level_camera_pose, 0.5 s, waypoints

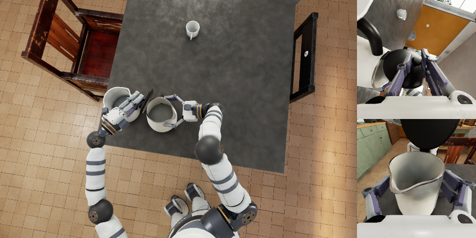R -60 950 206, -94 32 6, 6 1 100, 110. L -164 843 236, 66 13 74, -13 -95 28, 22. Camera 1878, 0 98 18, 100 0 0
R485737301406532506506501600110 L459711309566513574487405528022

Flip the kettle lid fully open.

R485738301406533505506500600100 L459710309566512574487405528040
